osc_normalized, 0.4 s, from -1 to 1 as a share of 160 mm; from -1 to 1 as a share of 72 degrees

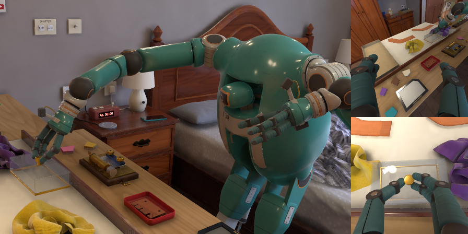R 742 -216 103, 57 2 -82, 3 -100 -1, 12, tips 0 -17 145, 12 14 147, -12 10 146. L 445 309 307, 76 -50 -41, -61 -78 -17, 126, tips 0 75 145, 12 -74 147, -12 -74 147. Base. Camera 1176 919 630, -61 -73 -31, -78 62 7

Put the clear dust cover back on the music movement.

[-0.357, 0.004, 0.247, 0.000, 0.000, -0.008, 1.00, 0.000, 0.018, -0.011, 0.000, -0.024, -0.014, 0.000, -0.015, -0.010, 0.000, 0.000, 0.000, 0.000, 0.000, 0.000, -1.00, 0.000, 0.000, 0.000, 0.000, 0.000, 0.000, 0.000, 0.000, 0.000, 0.000, 0.000, 0.000]
